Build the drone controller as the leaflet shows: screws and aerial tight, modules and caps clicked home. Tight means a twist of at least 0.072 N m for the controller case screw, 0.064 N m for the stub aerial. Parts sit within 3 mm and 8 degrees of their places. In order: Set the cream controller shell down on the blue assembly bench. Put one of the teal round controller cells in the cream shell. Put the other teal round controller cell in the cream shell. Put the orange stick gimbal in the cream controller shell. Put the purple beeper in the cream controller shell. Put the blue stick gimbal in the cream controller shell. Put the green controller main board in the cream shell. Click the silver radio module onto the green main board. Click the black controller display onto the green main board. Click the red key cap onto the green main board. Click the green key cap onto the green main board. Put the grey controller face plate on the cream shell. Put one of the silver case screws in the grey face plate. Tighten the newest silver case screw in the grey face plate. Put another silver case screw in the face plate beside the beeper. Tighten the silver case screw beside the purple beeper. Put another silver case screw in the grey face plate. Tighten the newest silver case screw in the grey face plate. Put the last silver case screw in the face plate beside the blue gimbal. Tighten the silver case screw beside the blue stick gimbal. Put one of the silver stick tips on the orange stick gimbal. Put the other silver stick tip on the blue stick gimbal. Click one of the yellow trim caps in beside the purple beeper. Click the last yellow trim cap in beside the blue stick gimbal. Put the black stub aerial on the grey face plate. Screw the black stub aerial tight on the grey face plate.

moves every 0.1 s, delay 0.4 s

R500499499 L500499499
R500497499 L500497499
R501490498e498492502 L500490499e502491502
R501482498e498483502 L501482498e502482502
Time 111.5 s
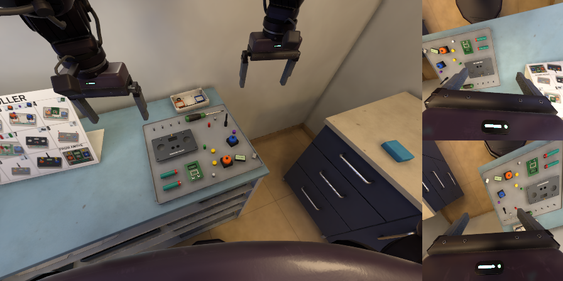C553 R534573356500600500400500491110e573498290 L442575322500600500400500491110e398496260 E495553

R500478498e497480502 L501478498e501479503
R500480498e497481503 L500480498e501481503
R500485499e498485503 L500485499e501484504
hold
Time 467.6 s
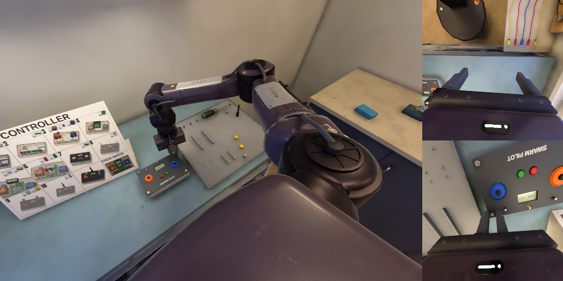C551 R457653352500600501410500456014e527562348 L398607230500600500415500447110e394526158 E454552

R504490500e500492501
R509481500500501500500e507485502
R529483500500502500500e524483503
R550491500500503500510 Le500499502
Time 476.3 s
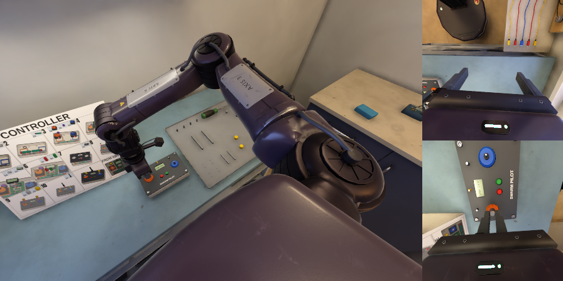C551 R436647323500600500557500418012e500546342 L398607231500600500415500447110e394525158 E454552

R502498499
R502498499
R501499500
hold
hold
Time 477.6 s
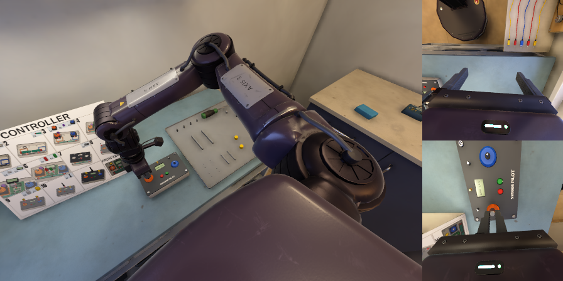C551 R436647324500600500557500418012e500546342 L398607231500600500415500447110e394525158 E454552

hold
R501499499
R501499499
hold
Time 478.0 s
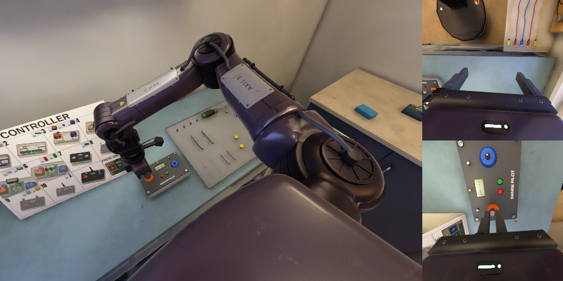C551 R436646323500600500557500418012e501546342 L398607231500600500415500447110e394525158 E454552

hold
R502502500
R502503499
R501503500
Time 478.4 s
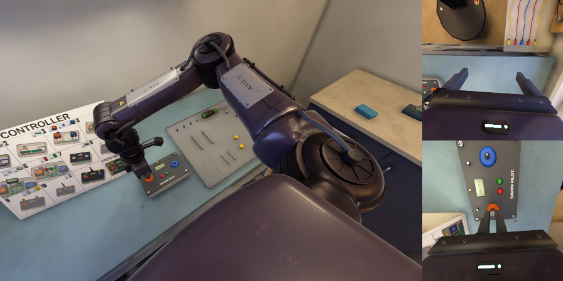C551 R436646323500600500557500418012e500546342 L398607230500600500415500447110e394525158 E454552

hold
hold
hold
R502500500
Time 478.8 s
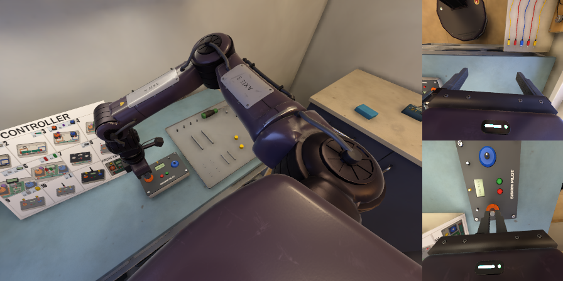C551 R436647323500600500557500418012e500546342 L398607230500600500415500447110e394525158 E454552

R502498500
R501497500
R501497499
R499499497
R497499496
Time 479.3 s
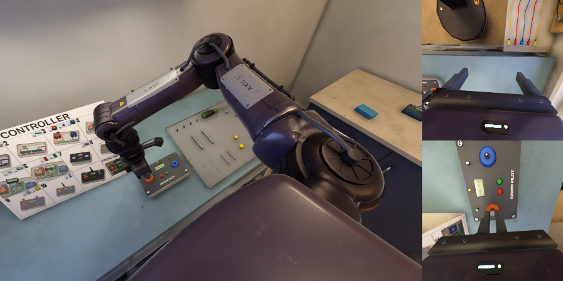C551 R436646323500600500557500418012e500546342 L398607231500600500415500447110e394525158 E454552

hold
R500500500
R501503500
R502504500
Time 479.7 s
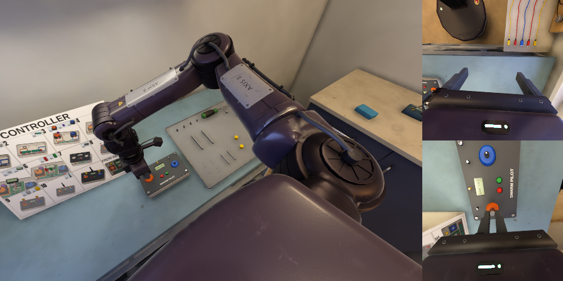C551 R435646322500600500557500418012e500546341 L398607230500600500415500447110e394525158 E454552

R502503500
hold
hold
R502503500
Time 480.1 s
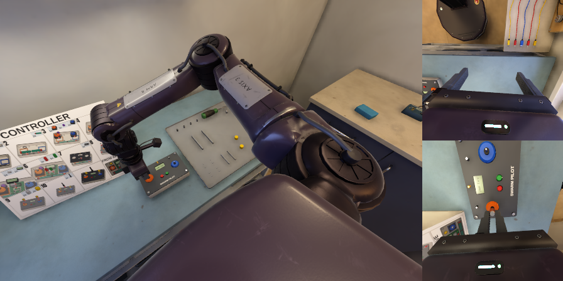C551 R434647322500600500557500418012e499546341 L398607230500600500415500447110e394525158 E454552

R502506500
R502507500e496502498
R502508500e496502498
R502508500
R502507500499500500500
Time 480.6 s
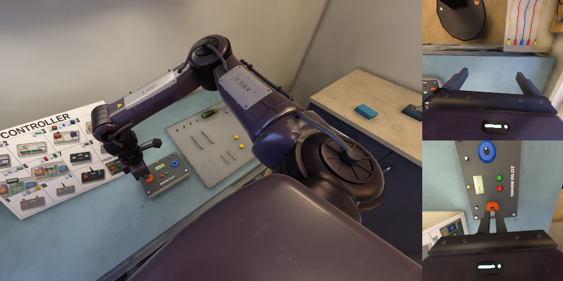C551 R434647322500600500557500418012e499547341 L398607231500600500415500447110e394525158 E454552

hold
R502504500
hold
hold
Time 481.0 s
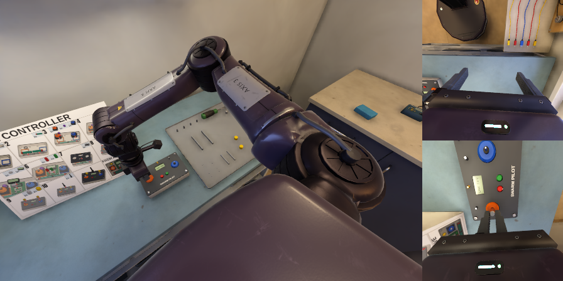C551 R434649323500600500557500418012e498547341 L398608231500600500415500447110e394525159 E454552

R502501500
R502499500
hold
R502499500500500500510
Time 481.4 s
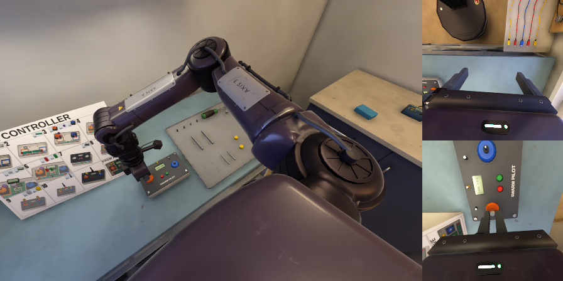C551 R434649322500600499557500418012e498547341 L398608231500600500415500447110e394525159 E454552

R502499500500500500507
hold
hold
R501498500
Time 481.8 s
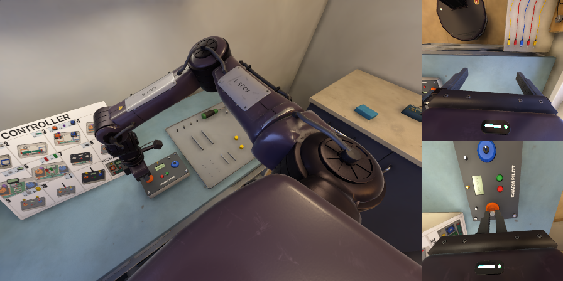C551 R435649322500600499557499418012e499547341 L398608230500600500415500447110e394525158 E454552

R501493500
R501488500
R501487500
R502489499
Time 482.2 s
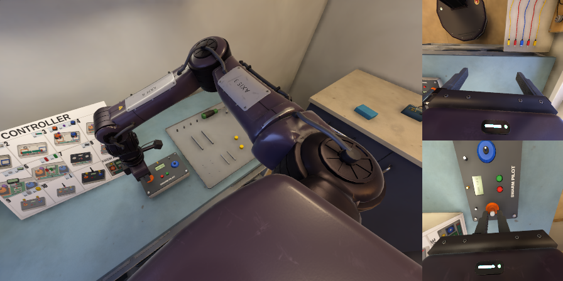C551 R435649322500600499557499418019e499547341 L398608230500600500415500447110e394525158 E454552

R502494500
hold
hold
hold
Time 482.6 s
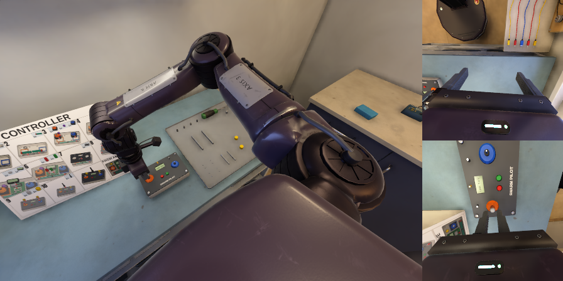C551 R434645322500600499557499418019e499545341 L398608230500600500415500447110e394525158 E454552

R501499500500500500481
hold
hold
hold
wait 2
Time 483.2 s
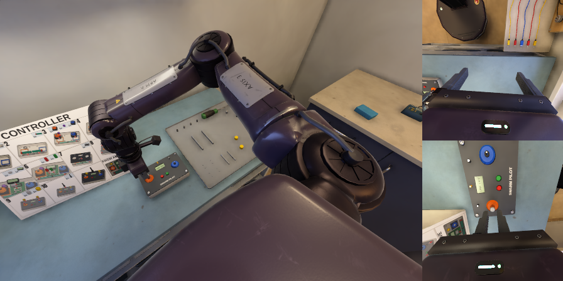C551 R435644322501600499557499418019e500545341 L398608230500600500415500447110e394525158 E454552

R502500500
R504503501
R506507503501500501500
R505509502
R503510500
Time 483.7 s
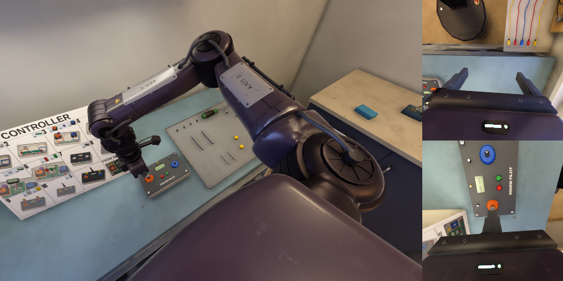C551 R434644322500600499557499418000e500544341 L398608230500600500415500447110e394525158 E454552

R501510500
R501513500
hold
hold
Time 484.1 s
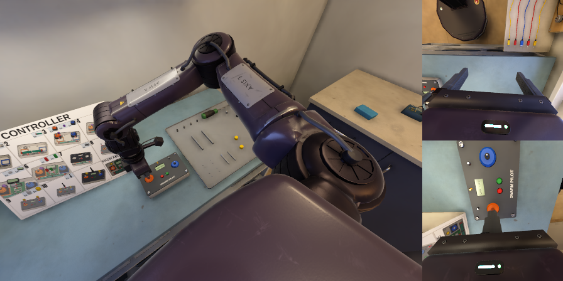C551 R436646323500600500557500418000e501546342 L398608230500600500415500447110e394525158 E454552

R502514500
hold
hold
R502502500
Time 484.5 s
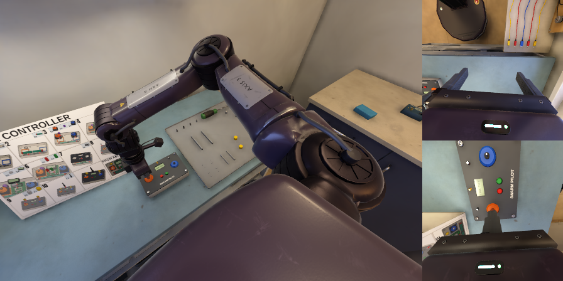C551 R435647324499600501557501418000e499547343 L397608231500600500415500447110e393525160 E454552

R505492503500501500500
R516485519500505501500e522489509
R530481535500508503524e539487514
R540488544500510504500e549494515
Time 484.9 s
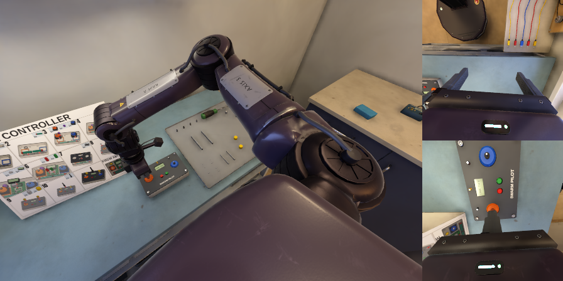C551 R435647324500600500557501418000e499547342 L397608231500600500415500447110e393525160 E454552

R542496548500511504500e551500512
R540500550500512503500e546500507
R539500550501512503500
R539500549501512503500
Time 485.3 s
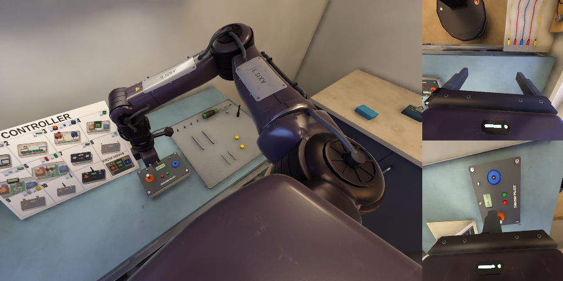C551 R445641334497600500550502413000e511543345 L398607230500600500415500447110e395525158 E454552

R540499548500512503500
R540499548500511503500
R540499549500511504500e529501495
R540500549499512504500
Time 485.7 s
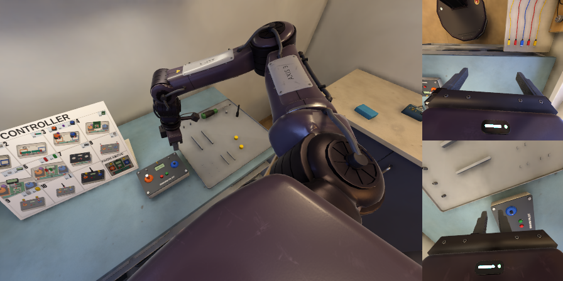C552 R462641356492600502533504406024e533543349 L398607230500600500415500447110e394525158 E454552

R539499549499512503500
R539499549500511503500
R539499548500511504500
R540500548499512504500
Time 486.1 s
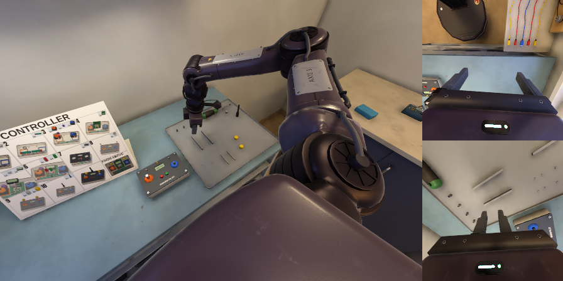C551 R479641378487599503515505401024e550544347 L398607230500600500415500447110e394525158 E454552

R540500548499511503500e491502504
R538502547499511503500e480503506
R535505545499511503500
R530515537500509503500
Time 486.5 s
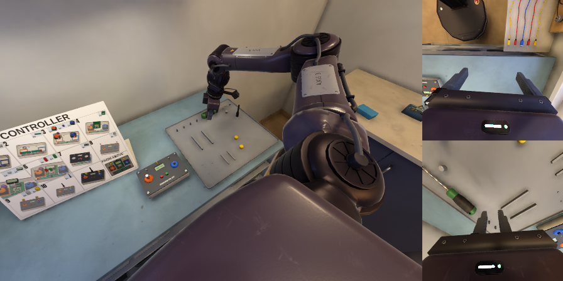C552 R497641401482598504497503400024e557547345 L398607230500600500415500447110e394525158 E454552

R522525527500507502500
R514525515e465533501
R505518505e479523499
R501509499501501500500e491512499
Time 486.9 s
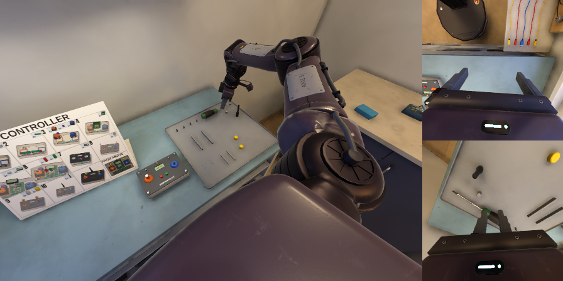C552 R513643421478597505480500402024e549549347 L397607230500600500415500447110e393525158 E454552

R500502497e496505499
hold
R501499498
hold
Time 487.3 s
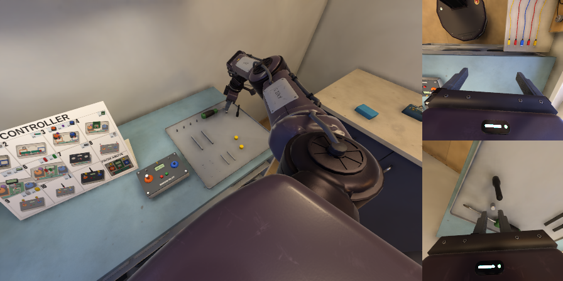C552 R518653427477597505476499403024e537561348 L398607230500600500415500447110e394525157 E454552

R500499498
R501504497
R502509496
R502511497
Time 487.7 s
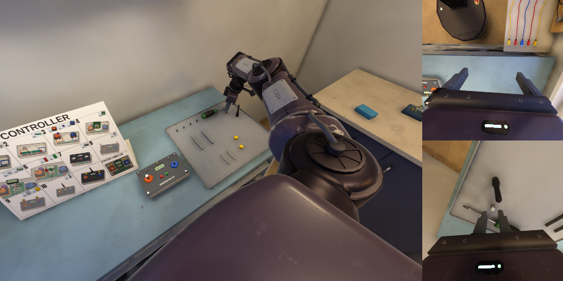C552 R518654428477597506476500403024e536562348 L398607230500600500415500447110e393525158 E454552

R501510497
R500505498
hold
hold
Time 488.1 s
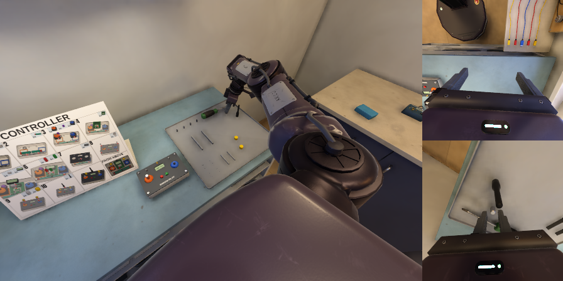C552 R519657427477597506476500403024e536563348 L398607230500600500415500447110e394525158 E454552

R500498497501500500476
hold
R501498498500500500500
hold
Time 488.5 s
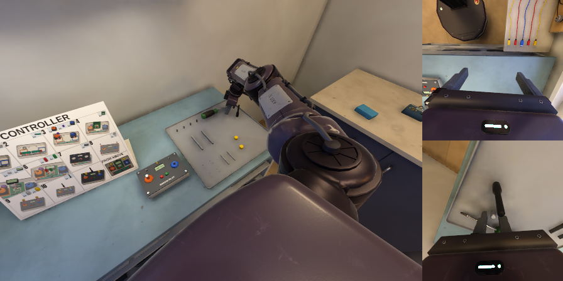C552 R519659427477597506476500403024e535566348 L398607230500600500415500447110e394525158 E454552

R499499497
hold
hold
hold
